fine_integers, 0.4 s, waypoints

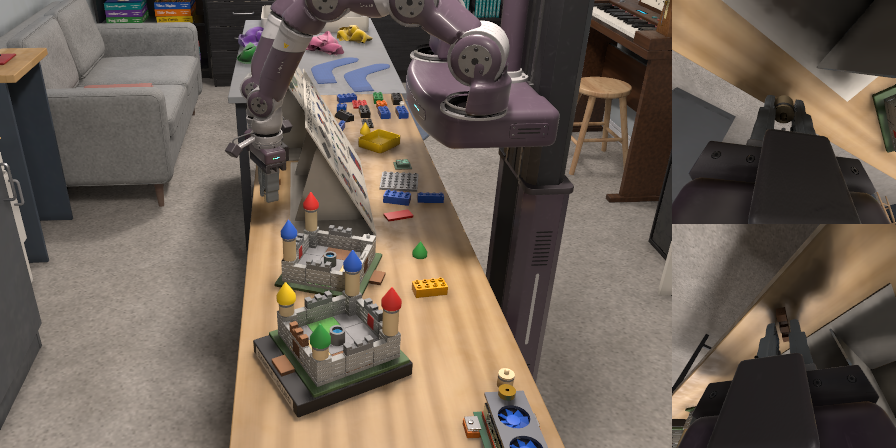R 481 -166 32, -12 8 -99, -57 -82 0, 18. L 477 29 67, 1 -1 -100, -42 91 -1, 25. Base. Camera 409 1455 770, -5 -87 -48, -100 6 0
48063,-16634,3189,-29547,9192,2197,1752,47718,2878,6662,-6798,30595,-162,2453,0,0,0

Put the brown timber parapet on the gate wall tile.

48081,-16594,1857,-29610,9244,2138,1781,47781,9877,12040,-10925,29438,-47,0,3,1,1
